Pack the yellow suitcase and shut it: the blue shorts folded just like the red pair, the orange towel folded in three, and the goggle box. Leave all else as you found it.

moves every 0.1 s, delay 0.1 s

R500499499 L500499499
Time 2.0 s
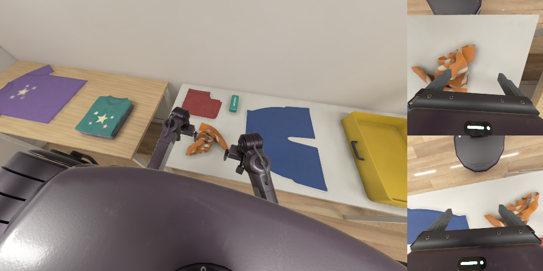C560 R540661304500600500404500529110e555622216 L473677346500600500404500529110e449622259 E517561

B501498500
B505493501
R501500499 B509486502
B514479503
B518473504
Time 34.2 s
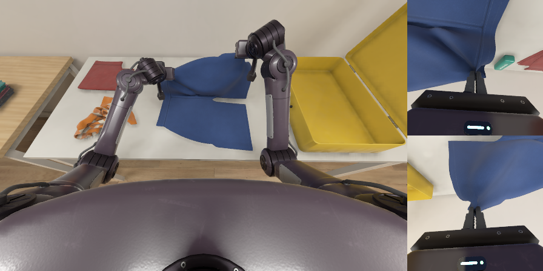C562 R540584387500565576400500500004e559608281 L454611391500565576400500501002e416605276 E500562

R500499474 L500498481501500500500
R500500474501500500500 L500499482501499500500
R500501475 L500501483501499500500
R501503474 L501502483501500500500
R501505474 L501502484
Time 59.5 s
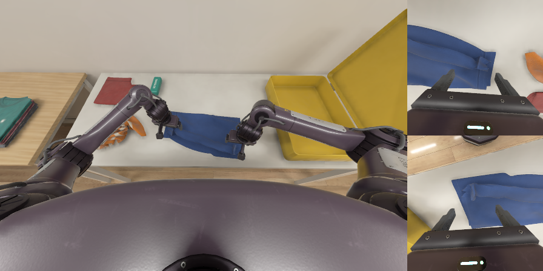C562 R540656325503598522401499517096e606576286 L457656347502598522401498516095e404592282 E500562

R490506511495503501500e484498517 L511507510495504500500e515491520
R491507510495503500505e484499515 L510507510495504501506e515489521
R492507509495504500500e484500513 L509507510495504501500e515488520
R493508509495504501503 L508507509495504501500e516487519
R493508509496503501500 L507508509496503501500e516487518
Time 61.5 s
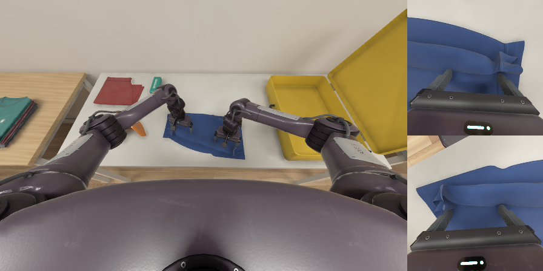C562 R531679331500600500405500530110e590584293 L466679354500600500404500529107e423588297 E500562

R502499485e506498497 L496500484
R503499487 L496499486
R502499489 L496499488
R501500491 L498499491
R501500495
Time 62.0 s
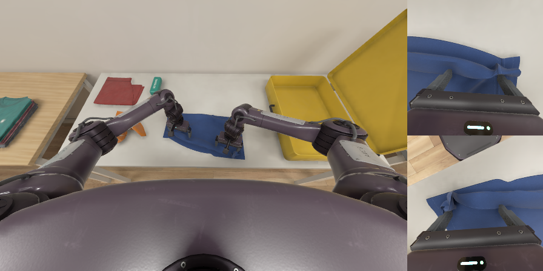C562 R532679325501600500405500530110e593584291 L464679347500600500404500529107e417590293 E500562

hold
hold
R499499499
hold
hold
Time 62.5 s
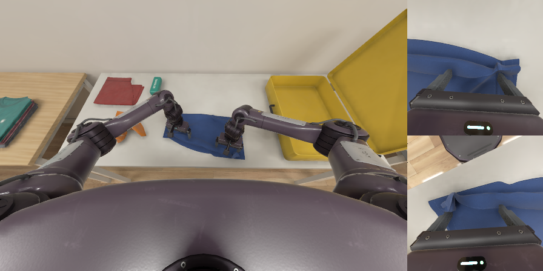C562 R532679324500600500405500530110e593584291 L464679347500600500404500529107e417590293 E500562

hold
R500499497 L499500496
R500500495 L498500494
R501500492 L498500492
R501500490 L497499490
R501500489 L496500487
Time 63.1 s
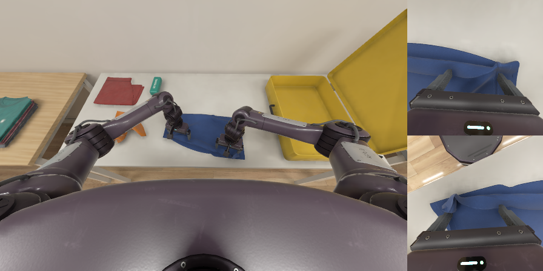C562 R533679321500600500404500530110e594584290 L463679344500600500404500529107e414590292 E500562

R501500488 L496501484
R501499486 L496501483
R502500485501500500500 L496500483500501499500
R502501485 L495500482
R502500486502500500500 L496500482500500500500
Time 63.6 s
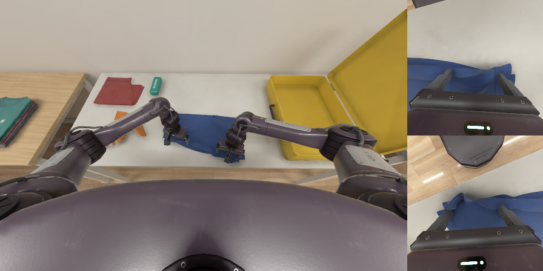C562 R533679314500600501404500530110e598585287 L461680335501600500405501530107e408592286 E500562

R502500487 L496501483
R503500487501500499500 L495501483
R502500487502500499500 L496500484
R503500489 L495500486
R504499491502499500500 L495499488501499500500
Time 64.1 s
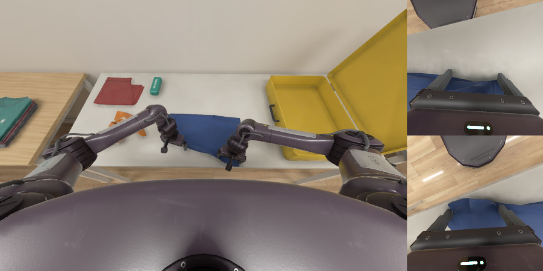C562 R535680308501600504404500530110e601585284 L459680327500600500404500530107e403592282 E500562

R504498492504498499500 L495497490503498499500
R505495493505498498500 L496493491504498499500
R506490494505498499500e508493497 L495490491505497499500
R507487495505497499500e509490497 L494487492505497499500e485492491
R508485496506497498500 L494484493505497499500e485490493
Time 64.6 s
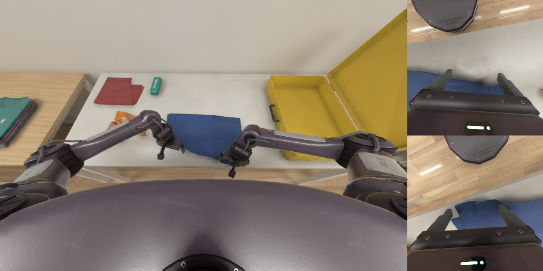C562 R538676305503599513403499525110e606583281 L456676322502600508403500525107e395590276 E500562

R507485497505497498500 L495485495504497498500
R506487498504498499500 L496487496503498499500
R505491499503499499500 L497490498502499500500
R503494499502499500500 L498493499502499499500
R502496499501499500500 L499496499
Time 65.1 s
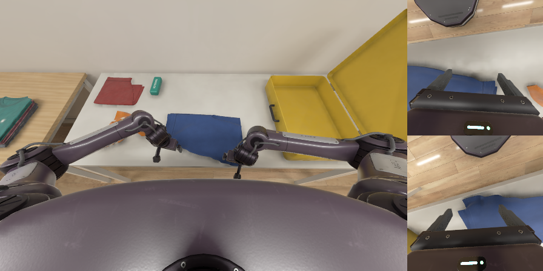C562 R541670304504598520402499522110e609580279 L454670321503599514402500521107e389587272 E500562

L500499498500500500500
hold
hold
R500498503 L501498502
R500496506499500500500 L502496506499499500500
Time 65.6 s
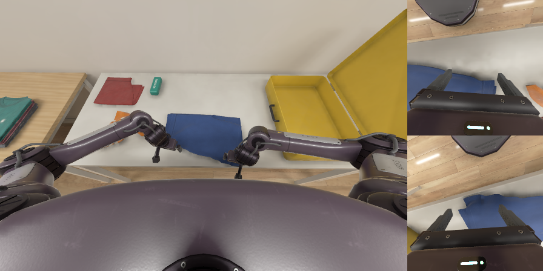C562 R541669305504598520402500521110e610579279 L454669321503599514402500521107e390587273 E500562

R499494510 L503495510
R499493513499500500500 L504495514499499500500
R499492517498500500500 L505494517499498501500e511497517
R499491520498501501500 L506493520499497501500e512492522
R498492522498501501500 L507494521499498500500e513490523
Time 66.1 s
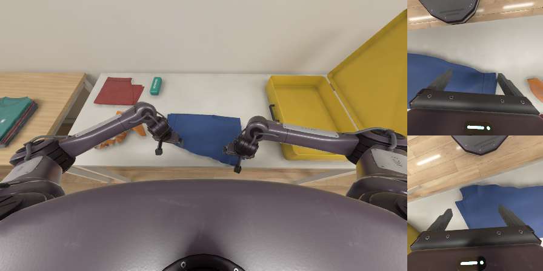C562 R540666313504598517402500522110e607578283 L456667330502599512402500518107e395586280 E500562

R498493523498500500500 L507495522498498500500e514490523
R498493523498500500500 L506495523498497500500e516490523
R499494523497501501500 L506496522499497501500e516489522
R499496524 L506497521499498501500e517488521
R498497523498500500500 L506498521499498500500e517489519
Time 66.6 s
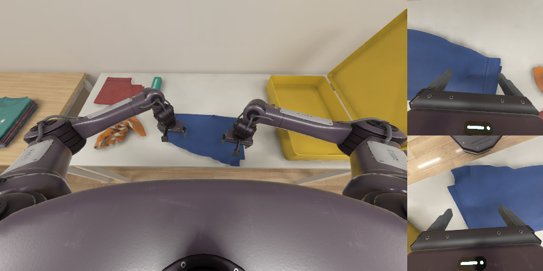C562 R540663327503599513403500523110e603576288 L460665342501600508401500513107e403579292 E500562

R498498523498500500500 L505498521499498500500e519493517
R498499524498501500500 L505499521498498500500
R498501525497501501500 L506500522498497500500
R498502527497501501500 L506502523
R498505528498501501500 L506505522499498500500
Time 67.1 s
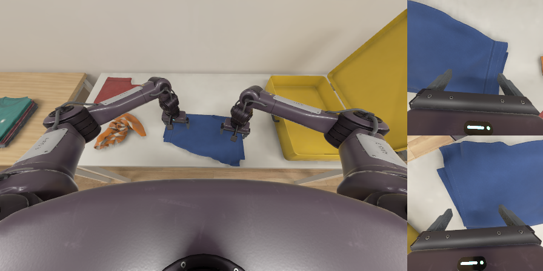C562 R538663341502600507403500524110e595576295 L463665355501600505400500509107e413577300 E500562

R498507528498501501500 L505507522498498500500
R498508526497501501500 L505508521498498501500
R498509523497501500500 L504509518498498501500
R499511519498501500500 L503509514498498500500
R499512513498501501500 L502511510499498500500
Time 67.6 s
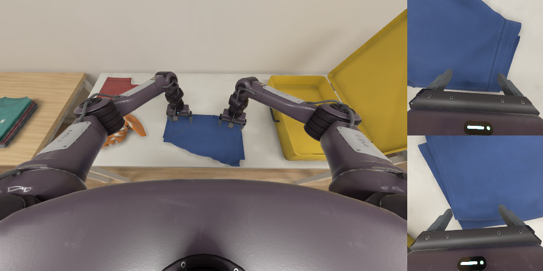C562 R537669355501600501403500526110e583577301 L465671366500600500400500505107e431576305 E500562

R500514507 L501512506
R500516503500500500500 L500512502
R500516501 L499512500500500500500
R500515500 L499512499
R499512500 L500509498
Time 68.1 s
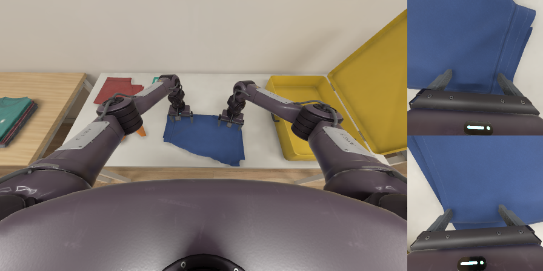C562 R537678358500600500404500526110e577580302 L466678369500600499400500504107e443578306 E500562

R500509499 L500506497
R500504498
hold
hold
hold
hold
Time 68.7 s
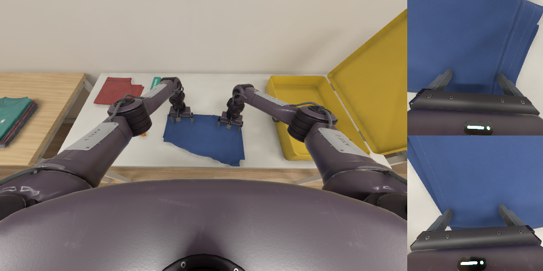C562 R537680358500600500404500526110e575581302 L466680370500600500400500504107e447578306 E500562

hold
R500498498e495497504
hold
hold
hold
R500499500 L499498497
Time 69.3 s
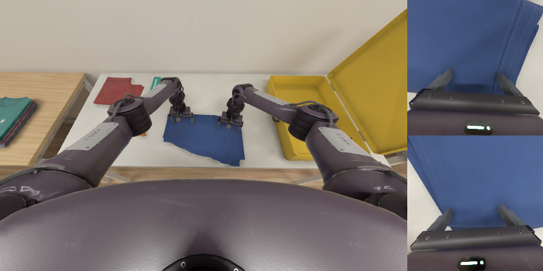C562 R537680358500600500404500526110e575580302 L466680370500600500400500504107e447578306 E500562

R500499502500499500500 L499498499
R500499504500498500500 L500496503502500500500e510499499
R501499506500498500500 L500498500501500500500
R501498506500498500500 L498500496e503500500
R500498506 L498499498e499500500
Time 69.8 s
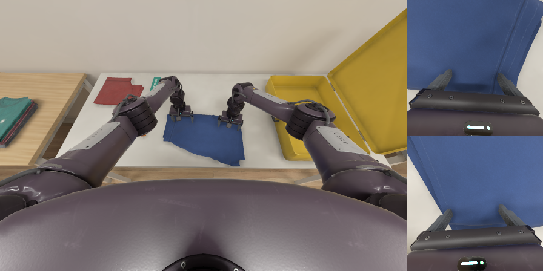C562 R538680361500600500403500524110e572579303 L466680371500600501400500504107e452577305 E500562

R501499505500498500500 L498498499e496501500
R500499506 L498498500e498500501
R500499506501498500500 L499498500e498500501
R501499506501498500500 L500498500500500499500e497500500
R501499506500498500500 L499498501e497501500
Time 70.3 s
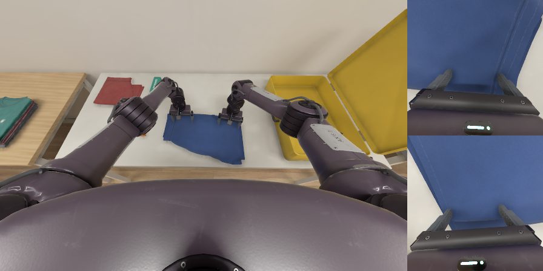C562 R538680365500600500402500520110e567578305 L466680373500600500400500504107e451577305 E500562

R501499506500498500500 L499498500e497502500
R500499504 L499498499e497503499
R500498502500499500500 L499498499e496504498
hold
hold
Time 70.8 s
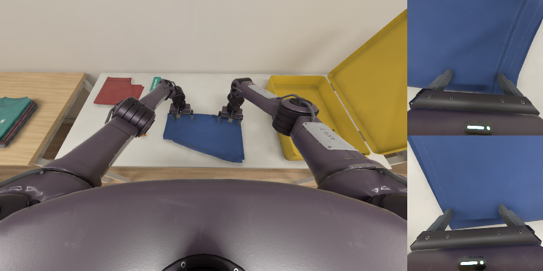C562 R538680368500600500402500518110e562577306 L466680375500600500400500504107e449578305 E500562

hold
hold
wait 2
R500499496
hold
hold
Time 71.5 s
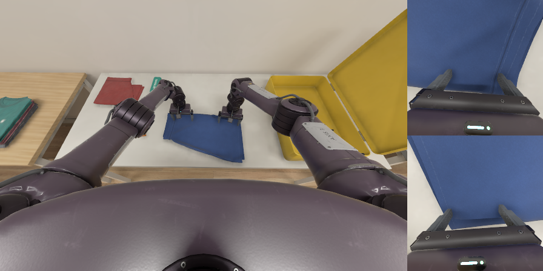C562 R538680368500600500402500518110e563578306 L466680375500600500400500504107e449578305 E500562

hold
R500498497 E492497
E468487
E436474
E407463
E394458
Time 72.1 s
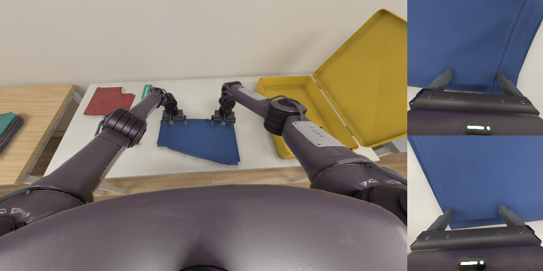C558 R515681371500600500400500501110e550579314 L443681366500600500401500487107e438580295 E490558

E400460
E425470
hold
hold
hold
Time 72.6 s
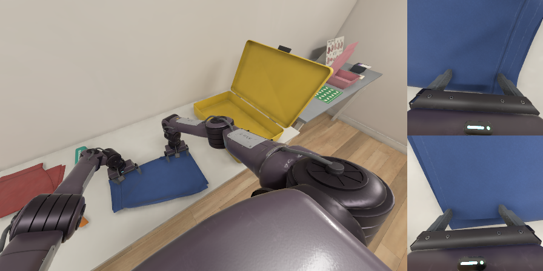C548 R456684363500600500409500459110e512582325 L392685328500600500415500447107e418583261 E466548

hold
hold
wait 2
R502493498 L501492497e496502497
R502487498 L502486496e492505493
R501481498501499500500 L505480494e487508487
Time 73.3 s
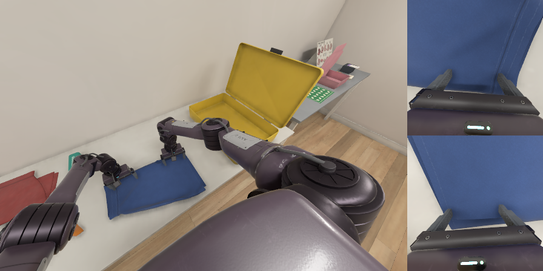C548 R455683362500600500409500458110e513581327 L391683326500600500416500446107e416584258 E465548

R500478497501498500497 L507477492e486509485
R499481496 L510479490e489508487
R498486496500499500500 L514484489500500500495e493508488
R495489496500498500495 L519488487
R493492495500498500491 L523490485500500500490
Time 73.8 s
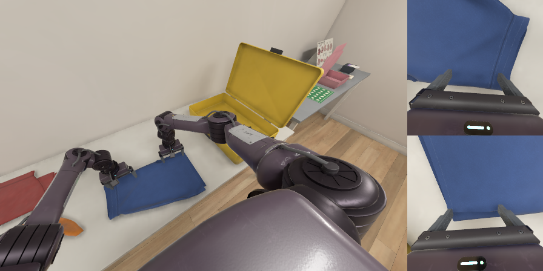C548 R454674361500600501410500456102e515577330 L396673323500600501416500446107e410592247 E465548

R492494494 L525492486
R492495494500499500500 L524493488e492498495
R492496494500498500495 L525494487500500500495e481483498
R490496494 L529495484e481482497
R488495493500498500495 L535497482499500499495e488487498
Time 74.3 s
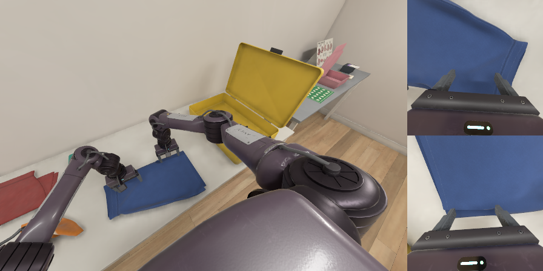C548 R448671359500600500412500453093e510576328 L410670316499600501416500446092e403591241 E465548

R487496492 L537497482e493491500
R487497491500499500495 L537497484500500499496e497494502
R487498490500498500500 L535498487e500495505
R487498491500498500496 L533499491500500500495e502493510
R487499491500498500500 L534500494e505491514
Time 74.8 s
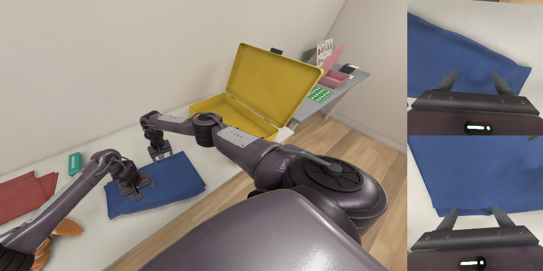C548 R440670355500600500413500450079e501575323 L430669308500600501416500446078e401587242 E465548

R487499490501498500495 L534500495500500500496e507490516
R486498488501498501500 L534502496e509489518
R487499487500498501500 L533503498500500499497e511489519
R489500489 L528502500e512491517
R491498491500499500496 L522502500e511493514
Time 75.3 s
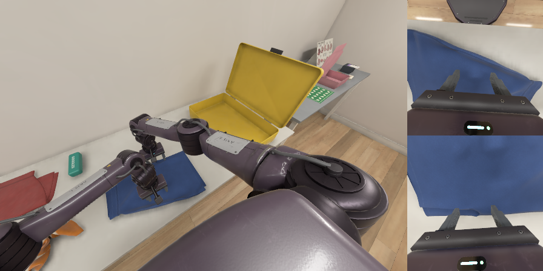C548 R432671350500600500415499447074e487574310 L448670306500600501416500446071e405582251 E465548

R493494493501499500500 L516502499e510497511
R500498493 L513501500
R502499496 L509501500
R503498498
hold
